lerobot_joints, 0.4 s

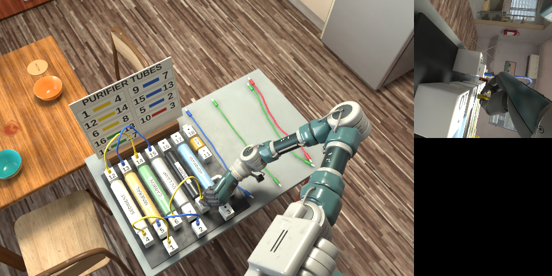R joints 59 91 -102 118 -3 29 -12, 384 -215 867, 76 35 -54, -38 92 7, 0, tips 10 43 122, 15 63 125, 7 45 62, -10 43 56, -22 41 51. Torso joints 690. Base. Camera 132 190 2092, 25 -43 -87, -87 -49 -1
{"j1.pos": 59.0, "j2.pos": 91.0, "j3.pos": -102.4, "j4.pos": 118.5, "j5.pos": -3.1, "j6.pos": 29.2, "j7.pos": -11.9, "grip.pos": 0, "thumb_x.pos": 10.2, "thumb_y.pos": 42.9, "thumb_z.pos": 121.7, "index_x.pos": 15.1, "index_y.pos": 63.3, "index_z.pos": 125.5, "middle_x.pos": 6.7, "middle_y.pos": 45.4, "middle_z.pos": 62.3, "ring_x.pos": -9.9, "ring_y.pos": 42.7, "ring_z.pos": 55.7, "little_x.pos": -21.7, "little_y.pos": 41.5, "little_z.pos": 51.1, "t1.pos": 690.2, "forward.pos": 0.0, "left.pos": 0.0, "turn_left.pos": 0.0}

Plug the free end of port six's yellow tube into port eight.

{"j1.pos": 59.2, "j2.pos": 91.8, "j3.pos": -101.8, "j4.pos": 119.7, "j5.pos": -5.4, "j6.pos": 28.1, "j7.pos": -9.3, "grip.pos": 0, "thumb_x.pos": 21.2, "thumb_y.pos": 79.0, "thumb_z.pos": 99.7, "index_x.pos": 25.1, "index_y.pos": 18.3, "index_z.pos": 98.5, "middle_x.pos": 6.5, "middle_y.pos": 44.8, "middle_z.pos": 62.5, "ring_x.pos": -10.0, "ring_y.pos": 42.9, "ring_z.pos": 55.4, "little_x.pos": -21.0, "little_y.pos": 40.9, "little_z.pos": 51.6, "t1.pos": 689.5, "forward.pos": 0.0, "left.pos": 0.0, "turn_left.pos": 0.0}
